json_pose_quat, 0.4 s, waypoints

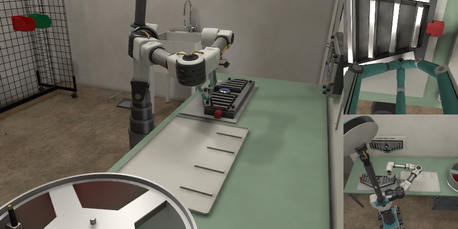R 368 -159 76, 0 0 -100, -65 -76 0, 0, tips 0 -6 200, 5 3 201, -5 3 201. Base. Camera 349 -1563 611, -10 91 -41, 99 11 0
{"arm": {"position": [0.368, -0.159, 0.076], "rotation": [0.000, 0.939, -0.344, 0.002], "gripper": 0.000, "thumb": [0.000, -0.006, 0.200], "index": [0.005, 0.003, 0.201], "middle": [-0.005, 0.003, 0.201]}, "base": [0.000, 0.000, 0.000]}

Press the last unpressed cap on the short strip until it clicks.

{"arm": {"position": [0.368, -0.159, 0.051], "rotation": [-0.001, 0.939, -0.344, -0.002], "thumb": [0.000, 0.000, 0.197], "index": [-0.004, -0.002, 0.197], "middle": [0.004, -0.002, 0.197]}}
